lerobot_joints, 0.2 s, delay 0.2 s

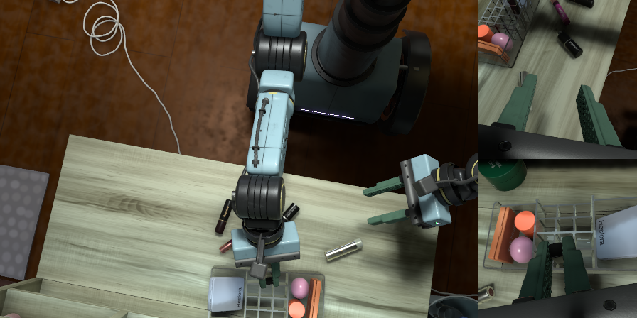R joints 35 -7 1 83 5 -76 164, 642 -149 852, 66 22 -72, 31 -95 0, 13. L joints 113 23 -140 108 10 -6 -104, 479 12 892, 34 -65 -68, -94 -21 -27, 43. Torso joints 233. Camera 552 -218 1751, -13 -3 -99, -18 98 0
{"right_j1.pos": 35.3, "right_j2.pos": -7.4, "right_j3.pos": 1.0, "right_j4.pos": 82.8, "right_j5.pos": 5.5, "right_j6.pos": -75.8, "right_j7.pos": 163.8, "right_grip.pos": 12, "left_j1.pos": 113.3, "left_j2.pos": 23.0, "left_j3.pos": -139.6, "left_j4.pos": 108.4, "left_j5.pos": 10.5, "left_j6.pos": -6.1, "left_j7.pos": -104.1, "left_grip.pos": 39, "t1.pos": 233.3}

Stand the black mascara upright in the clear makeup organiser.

{"right_j1.pos": 35.4, "right_j2.pos": -7.4, "right_j3.pos": 1.0, "right_j4.pos": 82.3, "right_j5.pos": 5.4, "right_j6.pos": -75.9, "right_j7.pos": 163.9, "right_grip.pos": 30, "left_j1.pos": 113.3, "left_j2.pos": 23.0, "left_j3.pos": -139.6, "left_j4.pos": 108.5, "left_j5.pos": 10.5, "left_j6.pos": -6.1, "left_j7.pos": -104.1, "left_grip.pos": 39, "t1.pos": 233.2}
